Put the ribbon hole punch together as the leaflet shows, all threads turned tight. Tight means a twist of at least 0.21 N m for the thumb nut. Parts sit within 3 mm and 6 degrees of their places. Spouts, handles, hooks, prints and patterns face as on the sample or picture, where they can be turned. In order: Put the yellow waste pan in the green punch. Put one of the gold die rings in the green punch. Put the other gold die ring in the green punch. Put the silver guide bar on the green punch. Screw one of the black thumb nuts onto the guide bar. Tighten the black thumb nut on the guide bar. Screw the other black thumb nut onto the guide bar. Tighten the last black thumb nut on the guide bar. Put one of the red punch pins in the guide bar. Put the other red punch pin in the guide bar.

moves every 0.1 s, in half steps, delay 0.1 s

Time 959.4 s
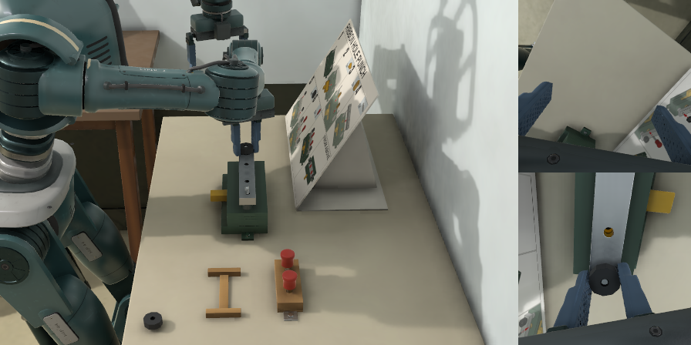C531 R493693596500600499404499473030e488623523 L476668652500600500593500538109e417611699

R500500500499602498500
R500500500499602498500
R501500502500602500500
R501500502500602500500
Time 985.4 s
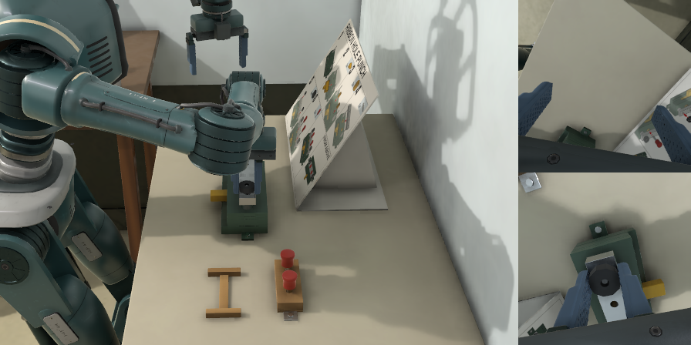C531 R494692557500600499401500512030e486624484 L476668652500600500593500538109e417611699

R500500503500610500500e498510501
R501500502500610500500
R501500502500610500500
R501500502500612500500
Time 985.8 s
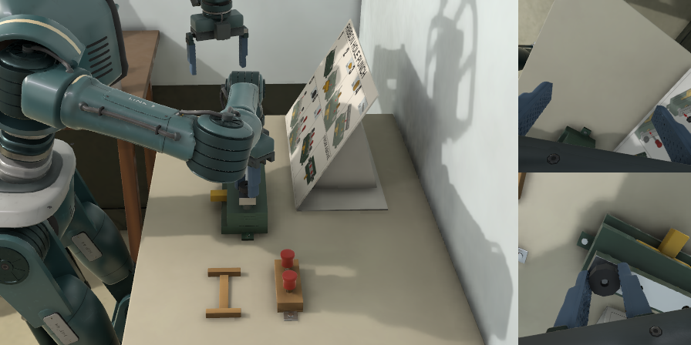C531 R493692557500600499451501587030e485628484 L476668652500600500593500538109e417611699

R501500502500612500500
R501500502500610500500
R501500502500610500500
R501500502500610500500e497510500
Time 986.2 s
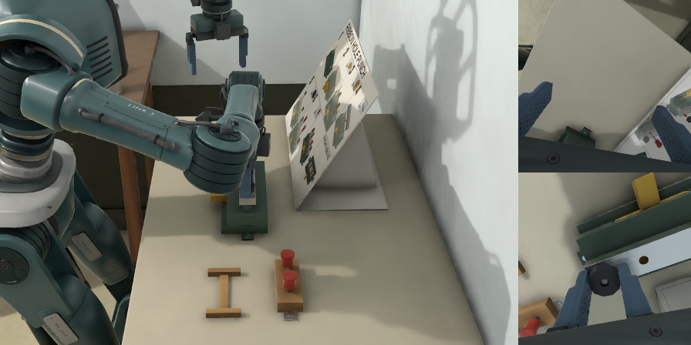C531 R493692557500600499533501595030e484632484 L476668652500600500593500538109e417611699

R501500502500608500500
R501500502500574500500
hold
hold
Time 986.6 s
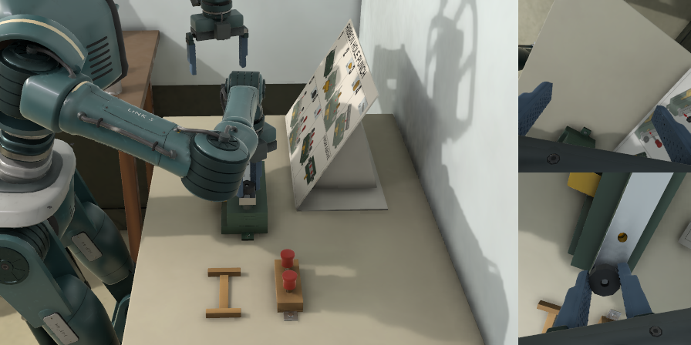C531 R493692557500600499582500558030e483633484 L476668652500600500593500538109e417611699

R501500502500500500500
hold
R501500502500500500510
R501500502500500500508
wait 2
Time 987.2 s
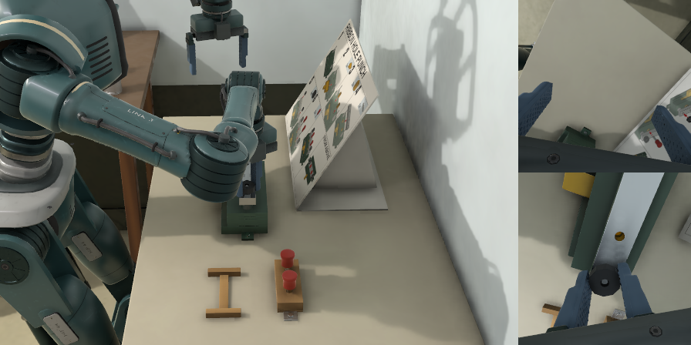C531 R493692557500600499583500555030e483634484 L476668652500600500593500538109e417611699

hold
hold
R500500500500494500500
R499500498500460500500
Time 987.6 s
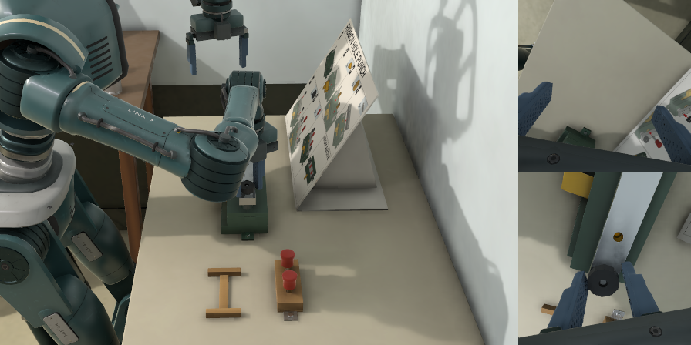C531 R494692557500600499582500557038e483634484 L476668652500600500593500538109e417611699

R499500498500418500500
R500500500500396500500
R500500500500390500500
R500500500500390500500
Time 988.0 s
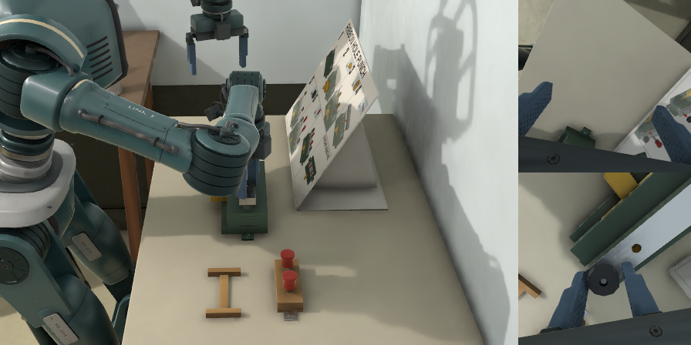C531 R494692557500600499525501597038e484630484 L476668652500600500593500538109e417611699

R500500500500390500500
R500500500500390500500
R500500500500390500500
R500500500500390500500
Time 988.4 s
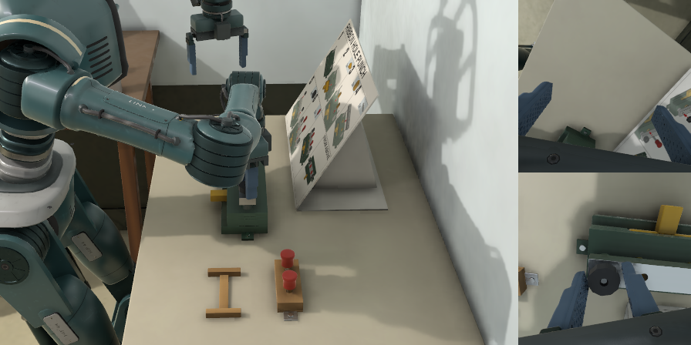C531 R494692557500600499445500584038e485627484 L476668652500600500593500538109e417611699

R500500500500390500500e505480504
R500500500500390500500
R500500500500390500500
R500500500500388500500
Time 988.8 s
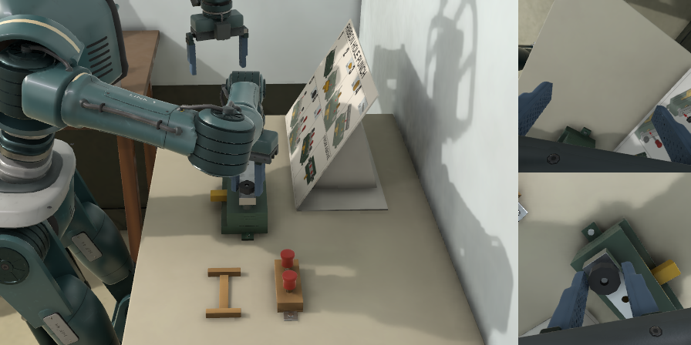C531 R494692557500600499403500526038e486624485 L476668652500600500593500538109e417611699

R500500500500388500500
R500500500500390500500
R499500498500390500500
R499500498500390500500
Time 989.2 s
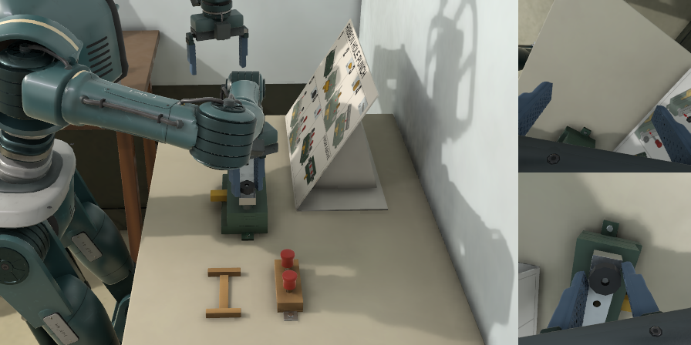C531 R494692557500600499423500437038e486621485 L476668652500600500593500538109e417611699

R500500500500390500500e504480505
R500500500500390500500
R502500499500390500500
R500500500498390501500
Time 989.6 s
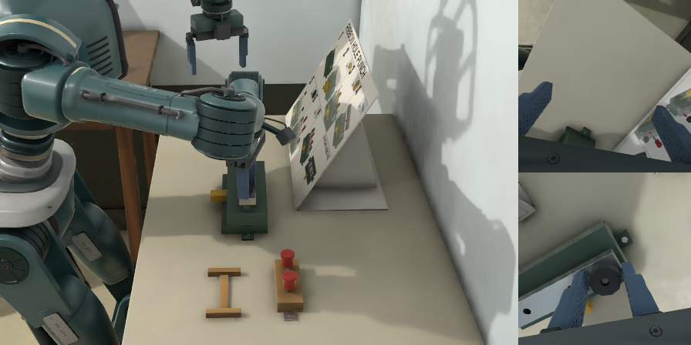C531 R493692557500600500485500401038e487618485 L476668652500600500593500538109e417611699

R500500500498390501500
R500500500500390500500
R500500500500392500500
R500500500500426500500
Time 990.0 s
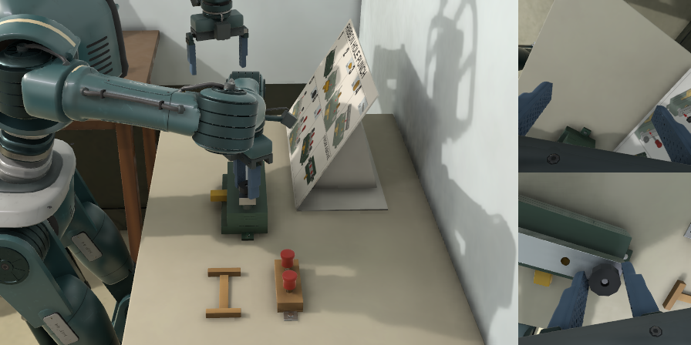C531 R494692557500600499563500422038e487616486 L476668652500600500593500538109e417611699

R500500500500472500500
hold
R500500500500500500487
hold
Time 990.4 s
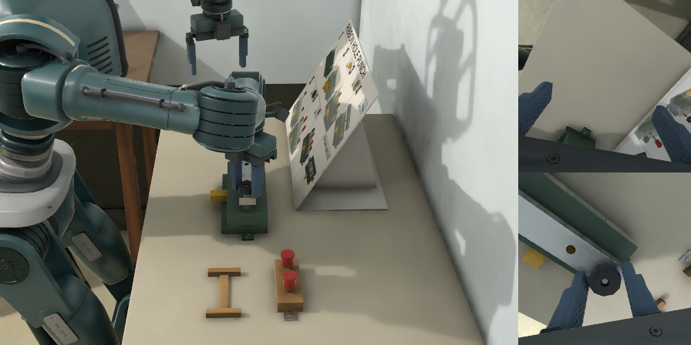C531 R493692557500600499579500439035e487616486 L476668652500600500593500538109e417611699

hold
hold
R500500500500504500500
R500500500500538500493
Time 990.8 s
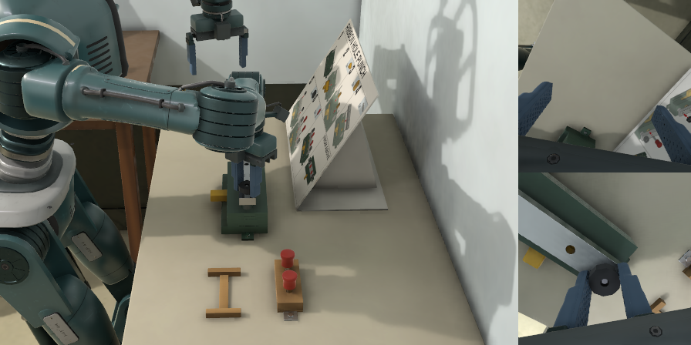C531 R494692557500600499578500438030e487616486 L476668652500600500593500538109e417611699

R500500500500582500504
R500500500500604500500
R500500500500610500500e499506498
R500500500500610500500
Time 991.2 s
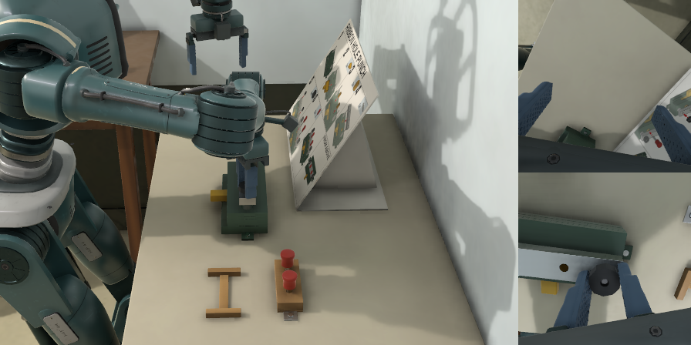C531 R494692557500600499529499404030e487617486 L476668652500600500593500538109e417611699

R500500500500610500500
R500500500500610500500
R500500500500610500500
R500500500500612500500
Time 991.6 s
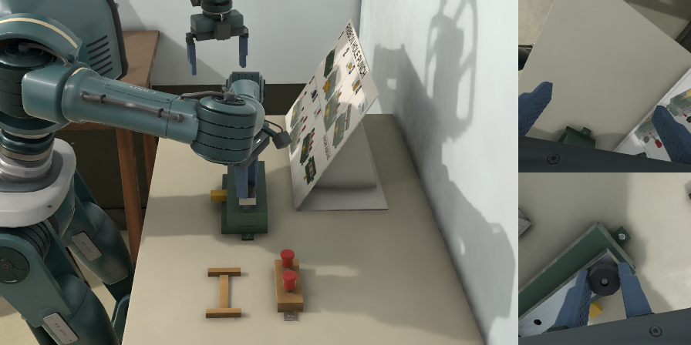C531 R494693557500600499449499414030e487619485 L476668652500600500593500538109e417611699

R500500500500612500500e499508498
R501500502500610500500
R501500502500610500500
R500500500500610500500
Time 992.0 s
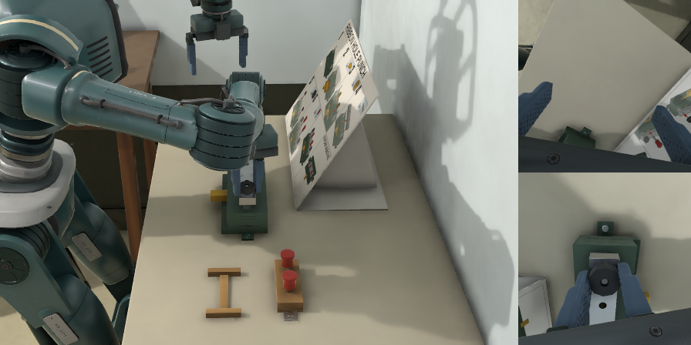C531 R494693557500600500400500491030e486623485 L476668652500600500593500538109e417611699

R500500500500610500500
R501500502500610500500
R501500502500612500500
R501500502500612500500e497512500
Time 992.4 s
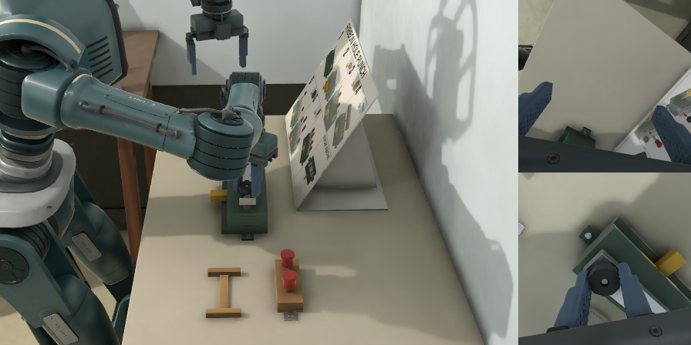C531 R494693557500600500420500560030e485625484 L476668652500600500593500538109e417611699

R501500502500610500500
R501500502500610500500
R500500503500610500500
R500498503500610500500
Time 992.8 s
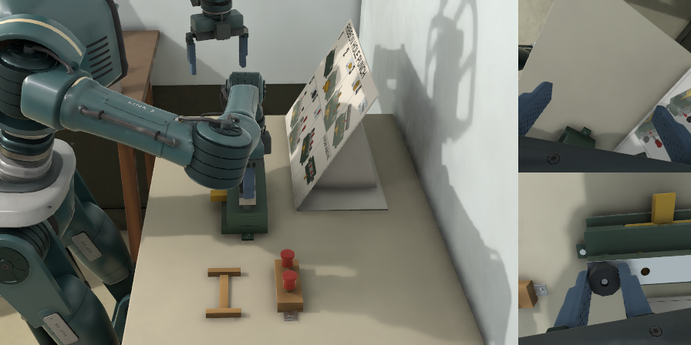C531 R494693557500600499491501600030e485629484 L476668652500600500593500538109e417611699

R500498503500610500500e497512500
R500498503500610500500
R500498503500608500500
R500498503500574500500
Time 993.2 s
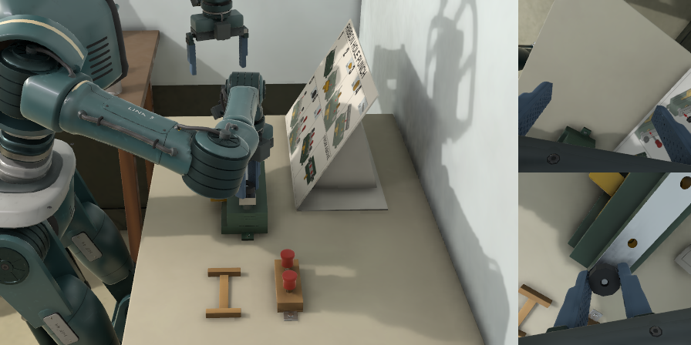C531 R494693557500600499575500566030e483633484 L476668652500600500593500538109e417611699

hold
R500498503500504500500
hold
R500498503500500500510
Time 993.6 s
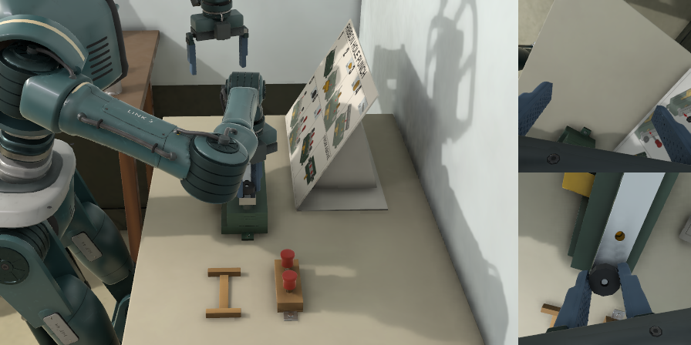C531 R494693557500600499583500556030e483634484 L476668652500600500593500538109e417611699

R500498503500500500508
R500500503500498500500
R500500500
R500500500500496500500
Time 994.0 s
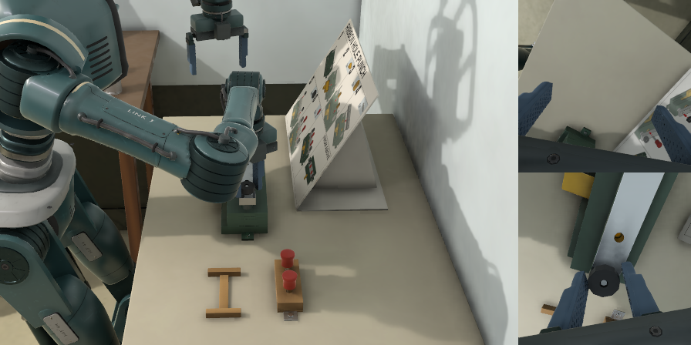C531 R494693557500600499583500556038e483634484 L476668652500600500593500538109e417611699

R500500500500462500500
R500500500500418500500
R500500500500396500500
R499500498500390500500
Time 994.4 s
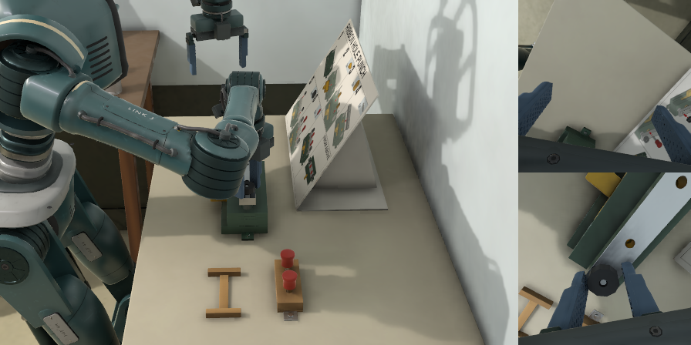C531 R494693557500600499545501589038e484632484 L476668652500600500593500538109e417611699

R500500500500390500500
R500502500500390500500e507476502
R500500500500390500500
R500500500500390500500
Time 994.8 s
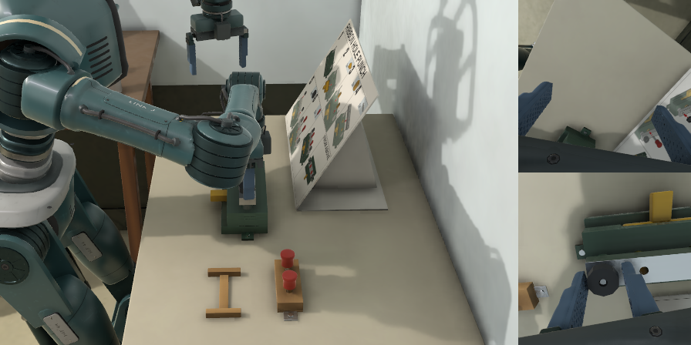C531 R494693557500600499464501593038e485627484 L476668652500600500593500538109e417611699

R500500500500390500500
R502500499500390500500
R500500500500390500500
R500500500500390500500
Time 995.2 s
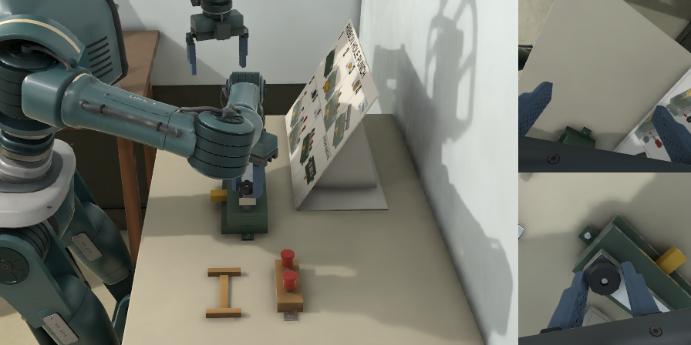C531 R494693557500600499407500536038e486624485 L476668652500600500593500538109e417611699

R499500498500388500500
R499500498500388500500
R500500500500390500500
R500500500500390500500
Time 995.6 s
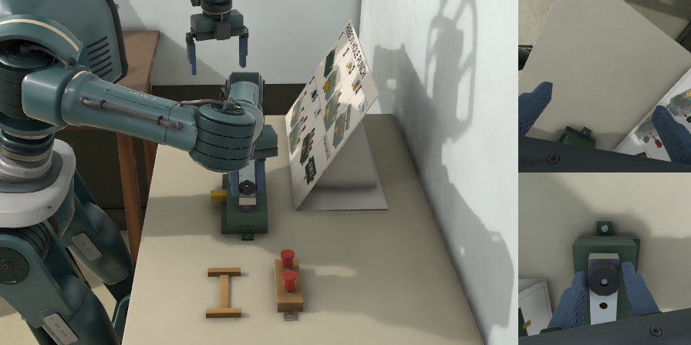C531 R494693557500600499411500454038e486622485 L476668652500600500593500538109e417611699

R500500500500390500500e504482505
R500500500500390500500
R502500499500390500500
R500500500500390500500
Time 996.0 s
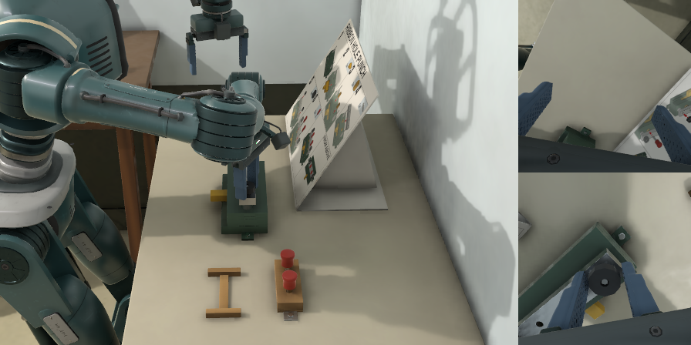C531 R494693557500600500475500403038e487618485 L476668652500600500593500538109e417611699

R500500500500390500500
R500500500498390501500
R500498500500390500500
R500500500500392500500
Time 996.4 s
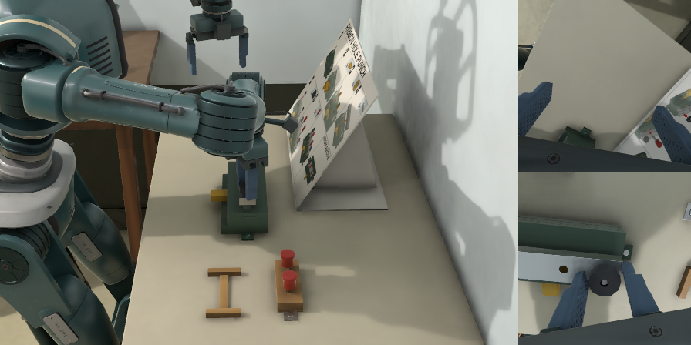C531 R494693557500600500555500416038e487616486 L476668652500600500593500538109e417611699

R500500500500428500500
R500500500500472500500
R500500500500494500500
R500500500500500500487
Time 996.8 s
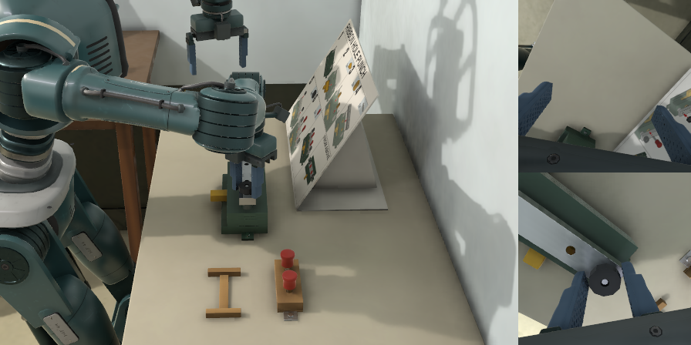C531 R494693557500600500579500439038e487616486 L476668652500600500593500538109e417611699

hold
hold
R500500500
R500500500500502500500
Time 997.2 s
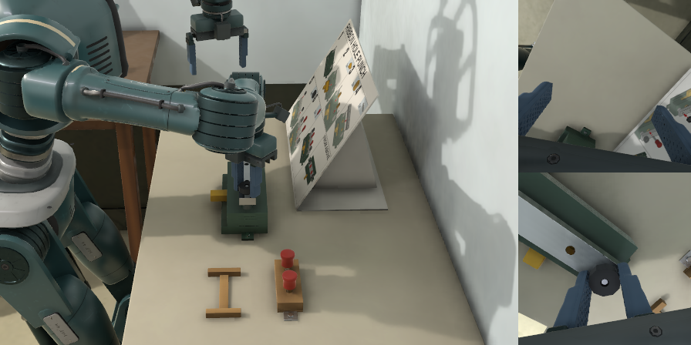C531 R494693557500600500579500438030e487616486 L476668652500600500593500538109e417611699

R500500500500536500493e500498500
R500500500500578500504
R500500500500598500500
R500500500500604500500
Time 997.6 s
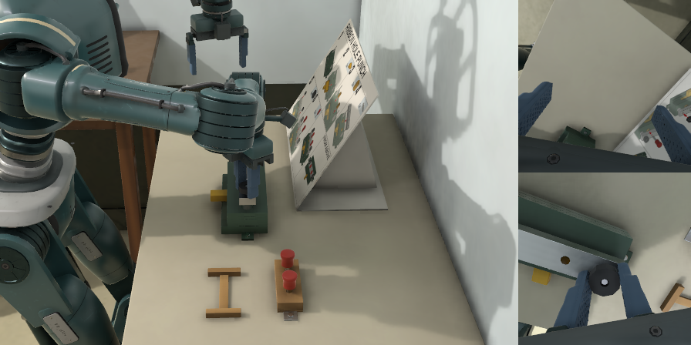C531 R494693557500600500542500409030e487617486 L476668652500600500593500538109e417611699

R500500500500604500500
R500500500500604500500
R500500500500606500500e500502500
R500500500500606500500
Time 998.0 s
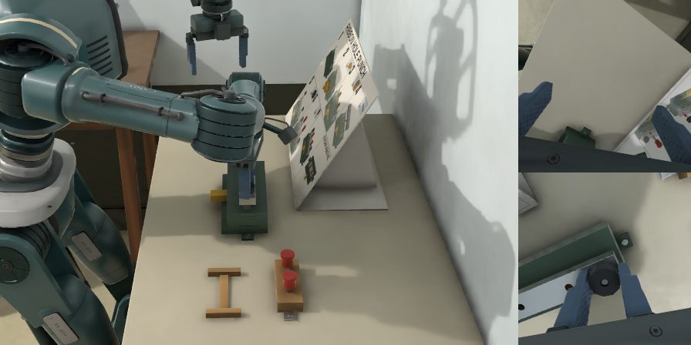C531 R494693557500600500464500407030e487619485 L476668652500600500593500538109e417611699

R500500500500604500500
R500500500500604500500
R500500500500604500500
R501500502500604500500
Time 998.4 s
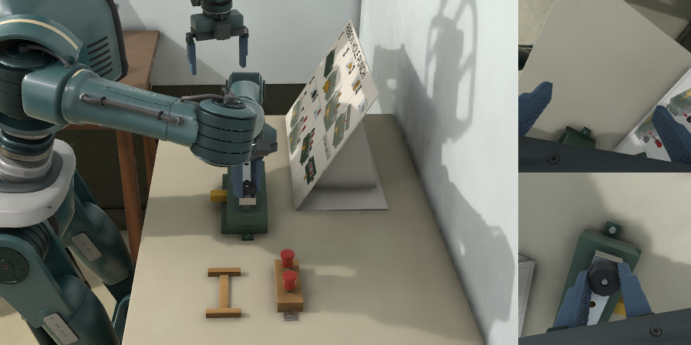C531 R494693557500600499408500460030e486621485 L476668652500600500593500538109e417611699

R501500502500606500500
R501500502500606500500
R501500502500604500500
R501500502500604500500
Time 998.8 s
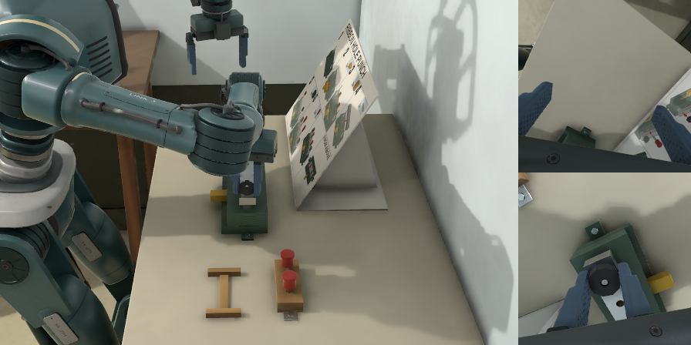C531 R494693557500600499407500537030e486624484 L476668652500600500593500538109e417611699

R501500502500604500500
R501500502500604500500e497512500
R501500502500606500500
R501500502500606500500
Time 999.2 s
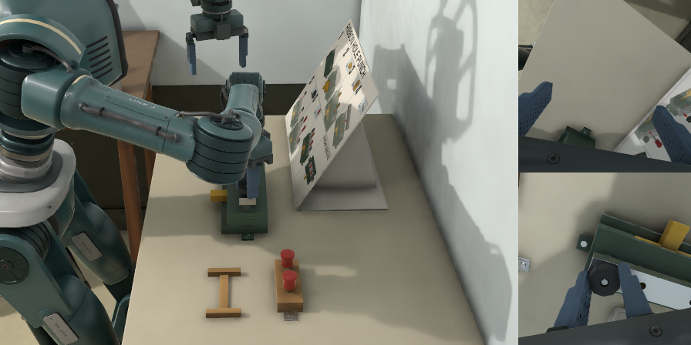C531 R494693557500600499462501592030e485628484 L476668652500600500593500538109e417611699

R501500502502604499500
R501500502502604499500e496512498
R501500502502604499500
R501500502502604499500
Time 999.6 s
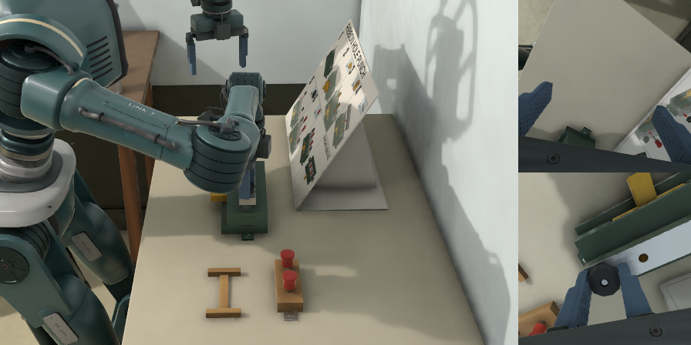C531 R494693557500600499539501592030e484631484 L476668652500600500593500538109e417611699

R501500502502592499500
R501500502502574499500
R501500502502558499500
R500500503502544499500
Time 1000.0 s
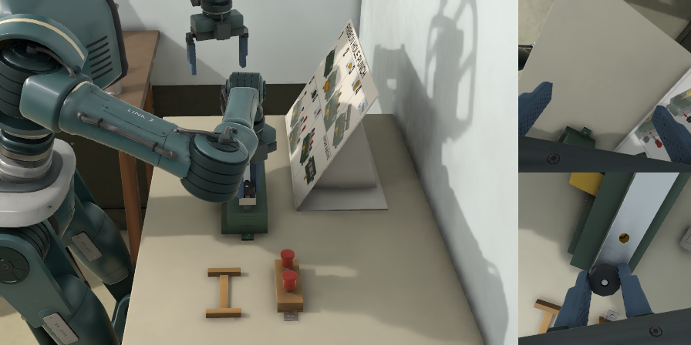C531 R494693557500600499583501555030e483634484 L476668652500600500593500538109e417611699

R500500503500532500500
R500500503500524500500
R501500502502514499500
hold
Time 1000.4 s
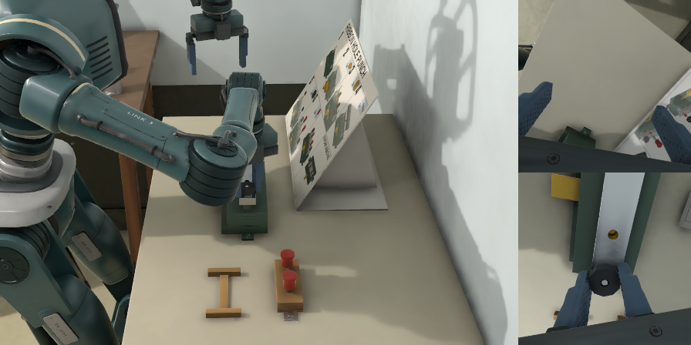C531 R494693557500600499592500540030e482635484 L476668652500600500593500538109e417611699

hold
R501500502500502500511
hold
hold
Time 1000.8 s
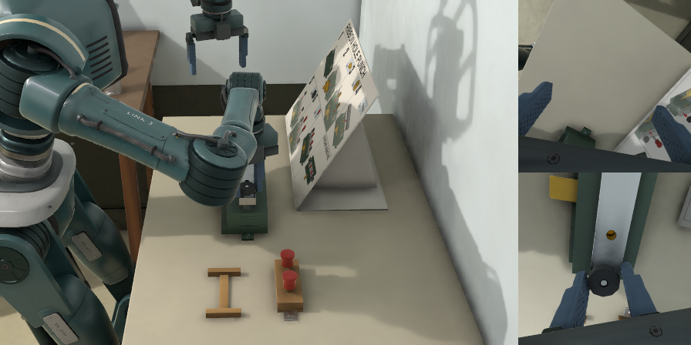C531 R494693557500600499592500539041e483635484 L476668652500600500593500538109e417611699

hold
R497496500
R500488500
R502478496
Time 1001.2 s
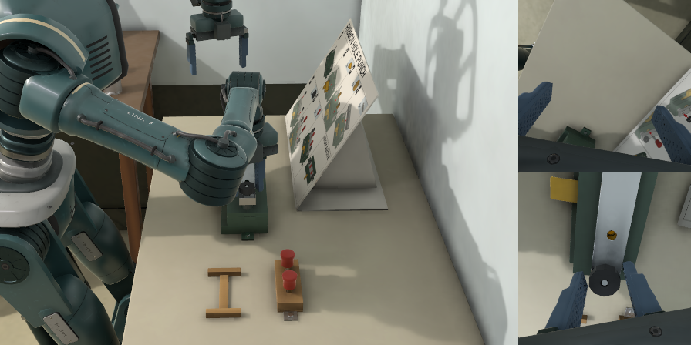C531 R493692557500600499592500539041e483635484 L476668652500600500593500538109e417611699

R504470489
R512470473500498500500
R527478442500494500500e488474451
R537490417500490500506
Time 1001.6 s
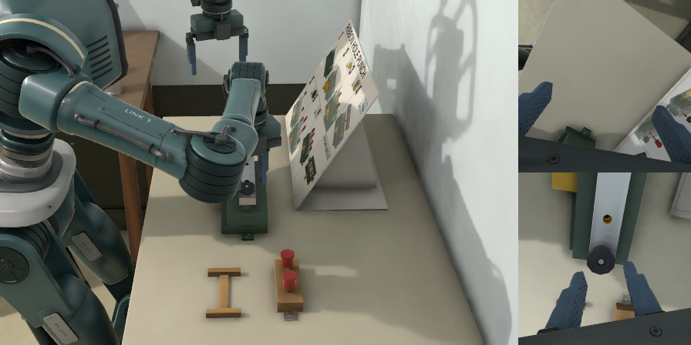C531 R496686553500600499591500541041e483632481 L476668652500600500593500538109e417611699

R543500405500488500500
R544510402501488502500
R545518404500490500500
R541524412500492500500
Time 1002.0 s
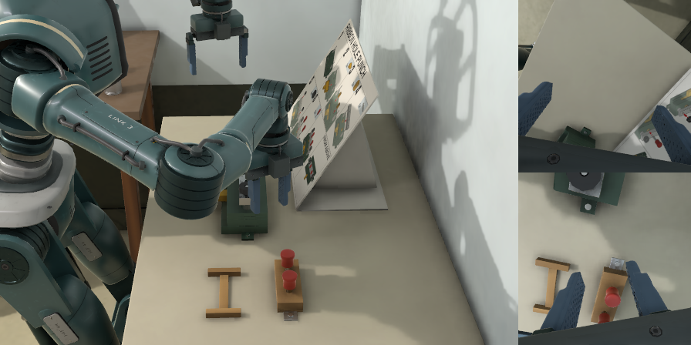C531 R506688529500600500587500549047e474628462 L476668652500600500593500538109e417611699

R533526428500492500500
R523526450499494498500
R512524473
R505518486498498501500
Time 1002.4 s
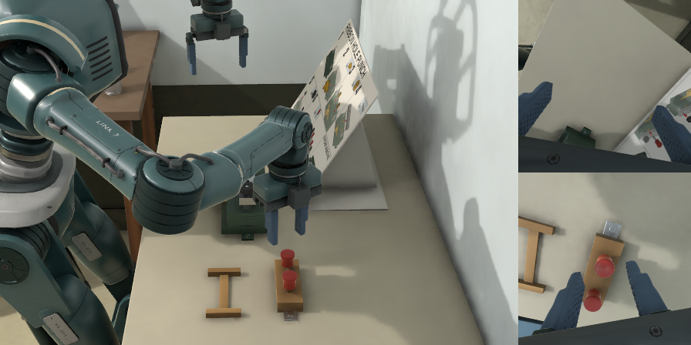C531 R512693517500600500585500553047e469629457 L476668652500600500593500538109e417611699

hold
hold
hold
hold
R500508500
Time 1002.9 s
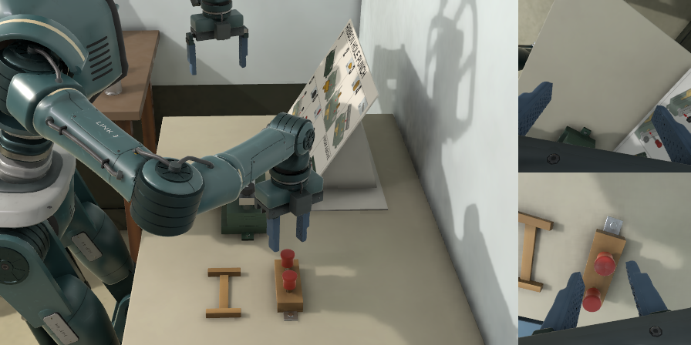C531 R512694517499600499585501553047e469629457 L476668652500600500593500538109e417611699

R500518500
R500528500
R500530500
R499526498
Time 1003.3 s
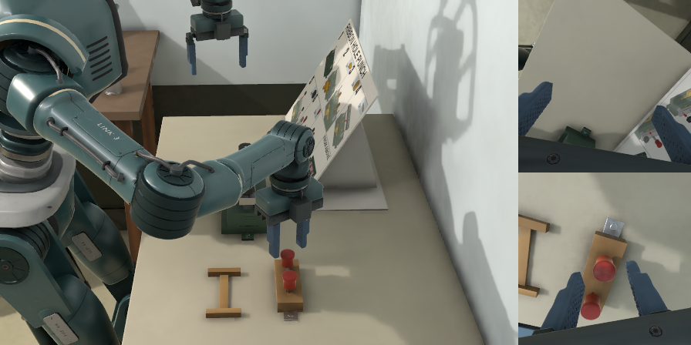C531 R512699517499600499585501553047e469631458 L476668652500600500593500538109e417611699

R500520500502500499473
R500512500
hold
hold
